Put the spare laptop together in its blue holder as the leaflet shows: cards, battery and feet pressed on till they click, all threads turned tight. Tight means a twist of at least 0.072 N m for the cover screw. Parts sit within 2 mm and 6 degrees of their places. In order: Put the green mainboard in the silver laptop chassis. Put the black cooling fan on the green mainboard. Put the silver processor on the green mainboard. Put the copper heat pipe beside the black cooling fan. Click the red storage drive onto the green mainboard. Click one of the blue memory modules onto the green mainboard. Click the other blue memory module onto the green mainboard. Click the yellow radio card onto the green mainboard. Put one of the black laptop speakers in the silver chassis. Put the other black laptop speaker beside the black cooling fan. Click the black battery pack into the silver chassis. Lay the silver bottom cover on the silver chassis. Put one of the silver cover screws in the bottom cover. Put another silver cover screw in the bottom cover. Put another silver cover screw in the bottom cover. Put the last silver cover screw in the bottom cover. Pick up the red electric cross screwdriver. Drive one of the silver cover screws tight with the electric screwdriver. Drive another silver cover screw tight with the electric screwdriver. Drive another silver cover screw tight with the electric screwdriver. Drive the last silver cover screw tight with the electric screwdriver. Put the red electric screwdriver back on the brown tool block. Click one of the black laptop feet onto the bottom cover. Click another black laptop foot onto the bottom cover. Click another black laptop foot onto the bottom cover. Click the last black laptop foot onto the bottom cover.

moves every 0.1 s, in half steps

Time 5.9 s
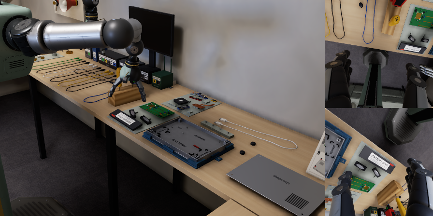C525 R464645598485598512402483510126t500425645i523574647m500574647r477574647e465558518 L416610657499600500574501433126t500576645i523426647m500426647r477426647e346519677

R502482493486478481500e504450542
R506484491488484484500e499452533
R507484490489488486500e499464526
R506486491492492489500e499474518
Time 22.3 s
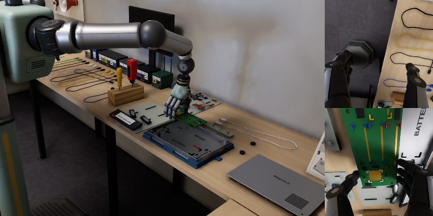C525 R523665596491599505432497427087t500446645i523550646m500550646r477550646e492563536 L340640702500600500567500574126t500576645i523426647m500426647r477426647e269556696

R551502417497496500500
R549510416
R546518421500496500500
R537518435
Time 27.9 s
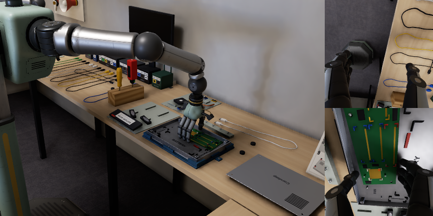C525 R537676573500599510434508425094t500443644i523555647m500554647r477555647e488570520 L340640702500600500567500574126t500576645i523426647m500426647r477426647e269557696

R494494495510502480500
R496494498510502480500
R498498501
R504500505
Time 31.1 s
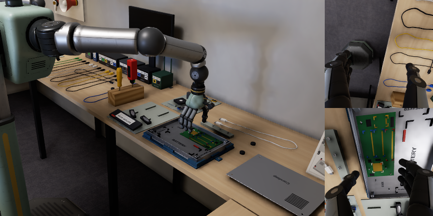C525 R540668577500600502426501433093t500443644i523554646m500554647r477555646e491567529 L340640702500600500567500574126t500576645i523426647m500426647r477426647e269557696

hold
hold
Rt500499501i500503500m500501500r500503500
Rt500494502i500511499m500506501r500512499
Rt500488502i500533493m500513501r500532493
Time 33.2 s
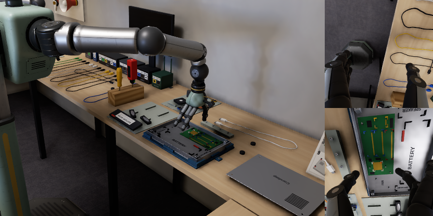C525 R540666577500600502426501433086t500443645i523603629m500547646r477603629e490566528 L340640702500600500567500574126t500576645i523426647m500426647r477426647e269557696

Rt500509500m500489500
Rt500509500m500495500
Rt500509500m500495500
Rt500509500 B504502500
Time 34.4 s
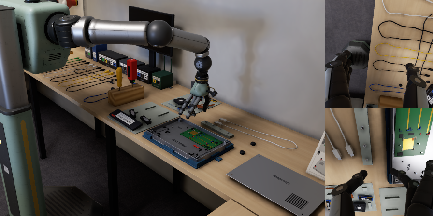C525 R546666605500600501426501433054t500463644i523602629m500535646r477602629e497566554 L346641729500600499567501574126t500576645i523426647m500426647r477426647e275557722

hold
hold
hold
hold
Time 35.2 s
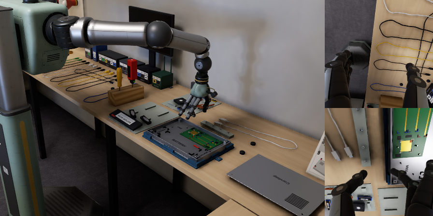C525 R546666603500600502426501433055t500463644i523602629m500535647r477603629e497566554 L346640728500600500567500574126t500576645i523426647m500426647r477426647e275557722

R497498502500498500500
R494498522500488500500
R488498544500474500500
R480498570500458500500
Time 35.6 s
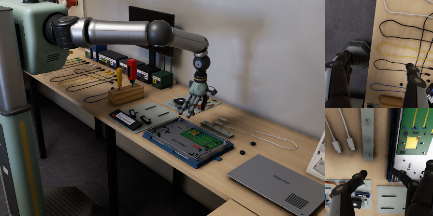C525 R545666610500600502436501423055t500463644i523602629m500535647r477603629e497566557 L346640728499600500567500574126t500576645i523426647m500426647r477426647e275557722

R474498589499446498500
R472496600499442498500
R472496600500440500500
R472496600500440500500
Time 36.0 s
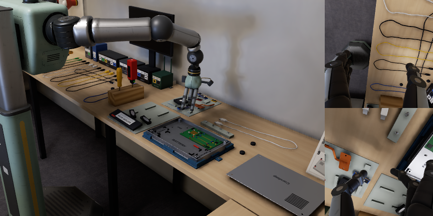C525 R540666629500600501470501405055t500463644i523602629m500535647r477603629e499564573 L346640728499600500567500574126t500576645i523426647m500426647r477426647e275557722

R473498598500442500500
R473498598500442500500
R473498595499442498500
R473502598499442498500
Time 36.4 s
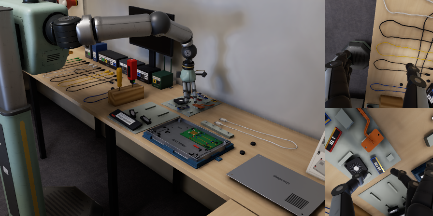C525 R533666653500600500519500402055t500463644i523602629m500535647r477603629e496564592 L346640728500600500567500574126t500576645i523426647m500426647r477426647e275557722

R473504598500442500500
R477506577500454500500
R483504555502466499500
R492502526502482499500
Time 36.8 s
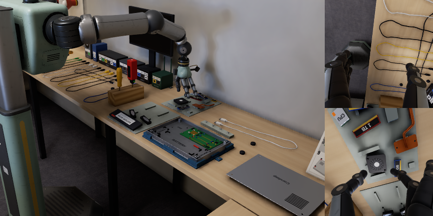C525 R529667668500600500547500412055t500463644i523602629m500535647r477602629e490565610 L346641728500600500567500574126t500576645i523426647m500426647r477426647e275557722

hold
hold
hold
hold
hold
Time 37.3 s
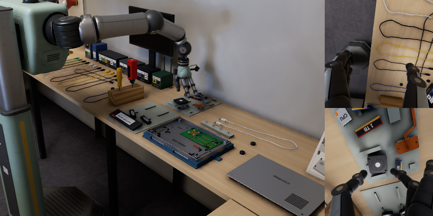C525 R529667669500600500549500413055t500463644i523602629m500535647r477602629e490565611 L346640728500600500567500574126t500576645i523426647m500426647r477426647e275557722

R498508497
R498518497501498502500
R498528497502496503500
R498534497
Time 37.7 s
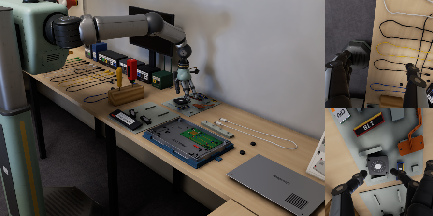C525 R529672669499600501551501414055t500463644i523602629m500535647r477602629e490568611 L346640728500600500567500574126t500576645i523426647m500426647r477426647e275557722

R498530497501498502500
R498520497
R498514497
R499508498
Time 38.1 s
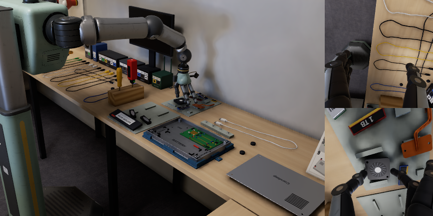C525 R529677669498600501551502414055t500463644i523602629m500535647r477602629e489571612 L346640728500600500567500574126t500576645i523426647m500426647r477426647e275557722

R499506498
R498504497
R499502496
hold
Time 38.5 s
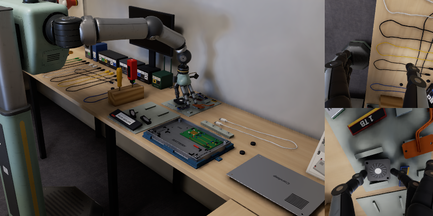C525 R529678669498600501551502414055t500463644i523602629m500535647r477602629e489572612 L346640728500600500567500574126t500576645i523426647m500426647r477426647e275557722

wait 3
Rt500503500m500496500
Rt500505500m500495500
Rm500495500
Rt500505500m500500499
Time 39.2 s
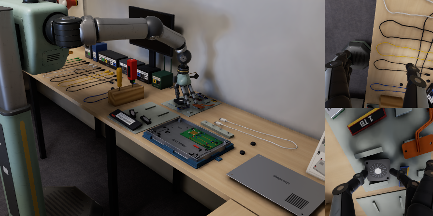C525 R529677669498600501551502414049t500466645i523602629m500533647r477602629e489572612 L346640728500600500567500574126t500576645i523426647m500426647r477426647e275557722

Rt500505500m500501500
hold
Rt500504500
Rt500505500
hold
Rt500505500
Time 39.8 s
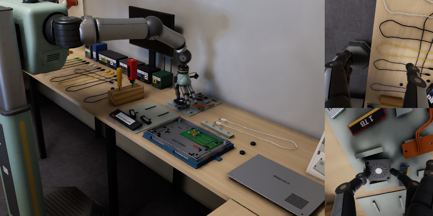C525 R528677669498600501551502414045t500472645i523602629m500534647r477602629e489572612 L346640728500600500567500574126t500576645i523426647m500426647r477426647e275557722

Rt500501500m500497500
Rt500504499i500497503m500491499r500498502
Rt500504499i500494505m500490498r500494505
Rr500492506
Ri500494505r500493506
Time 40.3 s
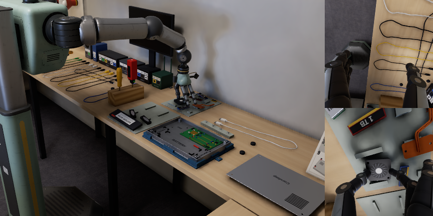C525 R529677669498600501551502414041t500472645i523598633m500531646r477597634e489572612 L346640728500600500567500574126t500576645i523426647m500426647r477426647e275557722

Ri500494505r500494505
Ri500493505r500493505
R499498498i500496503r500496503
R499496498
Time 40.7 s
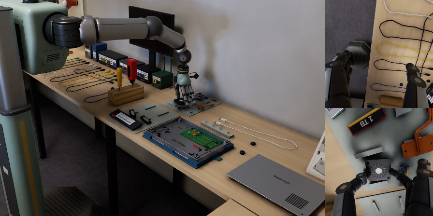C525 R529677669498600501551502414042t500472645i523591639m500531646r477589640e489572612 L346640728500600500567500574126t500576645i523426647m500426647r477426647e275557722

R499494498i500498501
R498492497
R498488497
R498484497i500497502r500501499
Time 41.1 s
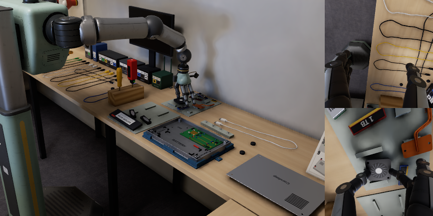C525 R528676669498600501551502414041t500472645i523589640m500531646r477590639e489571612 L346640728500600500567500574126t500576645i523426647m500426647r477426647e275557722

R499480498
R500478497
R499480498
R499484498
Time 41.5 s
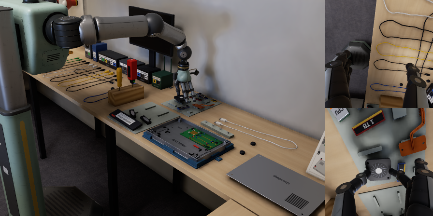C525 R529672669498600501551502414041t500472645i523587641m500531646r477587641e490568611 L346640728500600500567500574126t500576645i523426647m500426647r477426647e275557722

hold
R499496496
hold
hold
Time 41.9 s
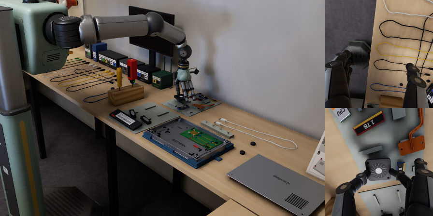C525 R528671669498600501551502414041t500472645i523586641m500531646r477587641e490568611 L346640728500600500567500574126t500576645i523426647m500426647r477426647e275557722

hold
hold
R499486498
R498474491500502500500
R495470464500516500500
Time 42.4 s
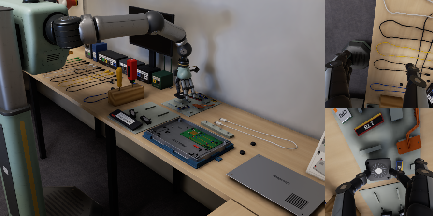C525 R529668668498600501551502414041t500472645i523586641m500531646r477587641e490566610 L346640728500600500567500574126t500576645i523426647m500426647r477426647e275557722

R493478433500532500500
R494484412500544500500
R494494405500548500500
R493498403500548500500
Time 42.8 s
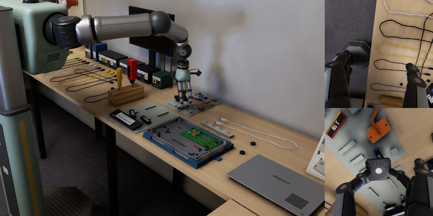C525 R527665649499600501518502402041t500472645i523586641m500531646r477587641e497563590 L346640728500600500567500574126t500576645i523426647m500426647r477426647e275557722

R492500402500548500500
R493498403500548500500
R492500402498550501500
R492498406498548501500
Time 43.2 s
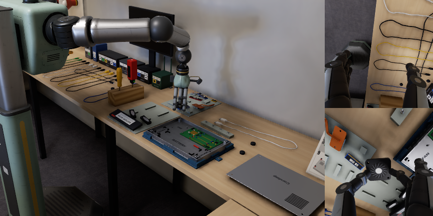C525 R526665628500600501481501402041t500472645i523586641m500531646r477587641e499564567 L346640728500600500567500574126t500576645i523426647m500426647r477426647e275557722

R491500404499548498500
R493500403499548498500
R491502404498548501500
R490508403498550501500
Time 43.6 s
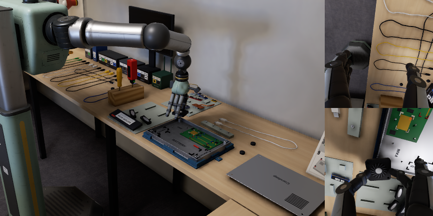C525 R524666607500600501447501415041t500472645i523586641m500531646r477587641e495566547 L346640728500600500567500574126t500576645i523426647m500426647r477426647e275557722

R491514407500548500500
R494512425500538500500
R495510446498526501500
R497504472498514501500
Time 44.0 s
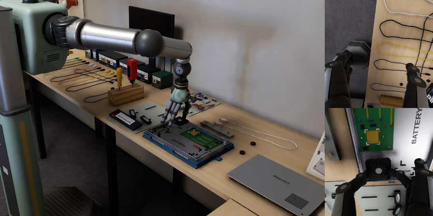C525 R523669592500600500427500432041t500472645i523586641m500531646r477587641e490569534 L346640728500600500567500574126t500576645i523426647m500426647r477426647e275557722

hold
hold
hold
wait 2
R498510501502500499500
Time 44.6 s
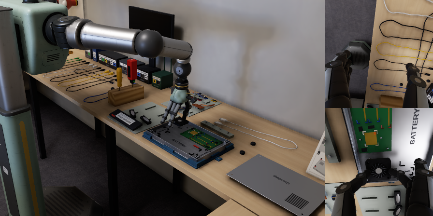C525 R523669592500600500426500432041t500472645i523586641m500531646r477587641e490570533 L346640728500600500567500574126t500576645i523426647m500426647r477426647e275557722

R500520503503500498500
R500522500
R499518498
hold
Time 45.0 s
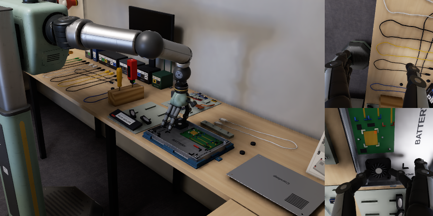C525 R523673592501600501426501432041t500472645i523586641m500531646r477587641e490571534 L346640728500600500567500574126t500576645i523426647m500426647r477426647e276557722

hold
R497498500
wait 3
R499498498
hold
R499498498503500500500
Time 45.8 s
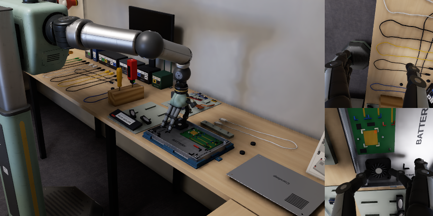C525 R523674593501600501426501432041t500472645i523586641m500531646r477587641e490571534 L346640728500600500567500574126t500576645i523426647m500426647r477426647e275557722

R499500498
R499502498
R499502498
R499502498
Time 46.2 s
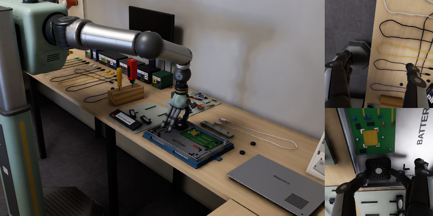C525 R523674592500600502426502432041t500472645i523586641m500531646r477587641e490571533 L346640728500600500567500574126t500576645i523426647m500426647r477426647e275557722

R497504500
R497504500
R499504498
R499502498
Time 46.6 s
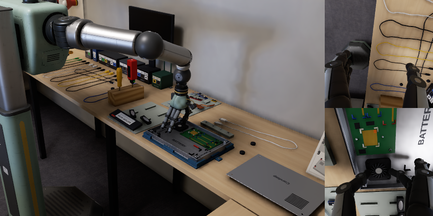C525 R523675592501600502426502432041t500472645i523586641m500531646r477587641e490571533 L346640728500600500567500574126t500576645i523426647m500426647r477426647e276557722

hold
R498500501
hold
hold
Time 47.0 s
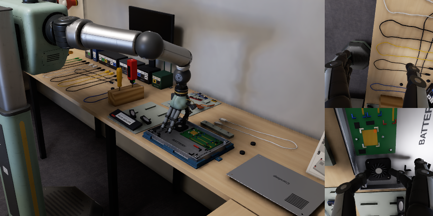C525 R523676592500600502426502432042t500472645i523586641m500531646r477587641e490571534 L346640728500600500567500574126t500576645i523426647m500426647r477426647e276557722

hold
hold
hold
hold
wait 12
